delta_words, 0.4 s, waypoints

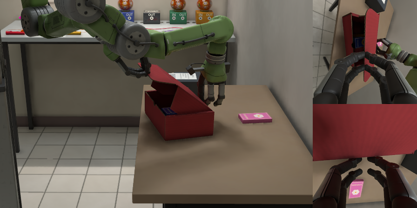R 171 549 1470, -6 97 21, -30 -22 93, 12, tips 18 -14 147, 18 14 147, -18 13 146, -18 -14 146. L -39 426 1411, 66 73 19, 70 -69 20, 0, tips 18 5 146, 18 -5 145, -18 -5 146, -18 5 146. Base. Camera 625, 0 36 93, 100 0 0

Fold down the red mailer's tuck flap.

R up 4 away 1 tipaway 0 open 1t500500500i500501500m500500500r500501500 L down 23 tipaway 2 tipright 8t500496498i500505498m500508497r500491495 B500500500
